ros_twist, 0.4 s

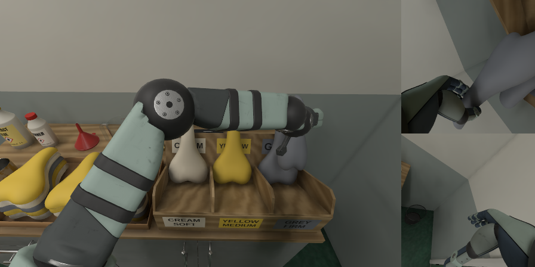R 446 -412 1341, 1 -1 -100, 91 -42 1, 81, tips 13 -10 103, 18 89 104, 3 90 105, -11 90 102. L 673 -71 1206, 81 31 -50, -35 93 1, 27, tips 12 -21 104, 17 -60 105, 3 -59 104, -11 -58 101. Base. Head 23 41. Camera 132 32 1549, 69 29 -66, 39 -92 0

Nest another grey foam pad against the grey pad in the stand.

right_twist: {linear: {x: 0.000, y: -0.001, z: 0.000}, angular: {x: 0.00, y: 0.00, z: 0.00}}
right_gripper: {position: 0.081}
right_thumb: {thumb_x: 0.000, thumb_y: 0.000, thumb_z: 0.000}
right_index: {index_x: 0.000, index_y: 0.000, index_z: 0.000}
right_middle: {middle_x: 0.000, middle_y: 0.000, middle_z: 0.000}
right_ring: {ring_x: 0.000, ring_y: 0.000, ring_z: 0.000}
left_twist: {linear: {x: -0.008, y: -0.003, z: -0.027}, angular: {x: 0.00, y: 0.00, z: 0.00}}
left_gripper: {position: 0.011}
left_thumb: {thumb_x: 0.000, thumb_y: -0.004, thumb_z: 0.000}
left_index: {index_x: 0.001, index_y: 0.003, index_z: 0.000}
left_middle: {middle_x: -0.001, middle_y: 0.004, middle_z: 0.001}
left_ring: {ring_x: 0.002, ring_y: 0.005, ring_z: 0.000}
cmd_vel: {linear: {x: 0.000, y: 0.000}, angular: {z: 0.000}}
head: {pan: 0.00, tilt: 0.00}
